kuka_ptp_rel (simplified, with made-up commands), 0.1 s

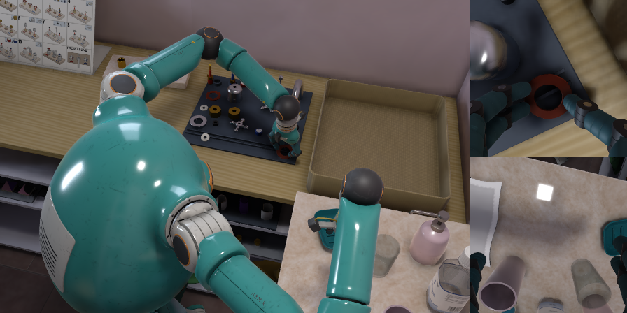R joints 10 95 43 127 -66 112 167, 302 -383 255, 0 1 -100, 50 87 0, 126, tips 0 -75 146, 12 74 147, -12 74 147. L joints 104 46 -88 100 -106 81 1, 525 111 31, 20 18 -96, 22 -97 -13, 33, tips 0 24 145, 12 -26 147, -12 -27 146. Torso joints 420. Base. Camera -198 -763 1187, 36 58 -73, 86 -51 1

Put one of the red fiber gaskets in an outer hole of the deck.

L: GRIP(18.2)
